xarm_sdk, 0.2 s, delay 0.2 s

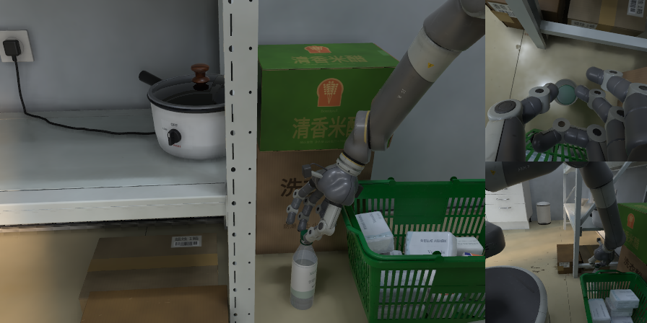R 627 -228 240, 29 37 -88, 79 -61 0, 23, tips 0 -23 177, 30 36 178, 0 23 180, -30 -25 119. Camera 174 525 881, 58 -67 -47, -75 -66 0
arm.set_servo_cartesian([626.5, -228.2, 239.6, -179.8, -28.1, 52.1])
arm.set_gripper_position(130)
arm.move_thumb(0.0, -23.4, 176.7)
arm.move_index(30.3, 36.5, 178.2)
arm.move_middle(0.0, 23.1, 180.3)
arm.move_ring(-30.3, -25.2, 119.1)

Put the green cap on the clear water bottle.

arm.set_servo_cartesian([626.0, -227.9, 233.8, -179.8, -28.1, 52.2])
arm.set_gripper_position(48)
arm.move_thumb(0.0, -14.9, 174.3)
arm.move_index(30.3, 36.8, 178.4)
arm.move_middle(0.0, 10.6, 176.5)
arm.move_ring(-30.3, -25.2, 119.8)
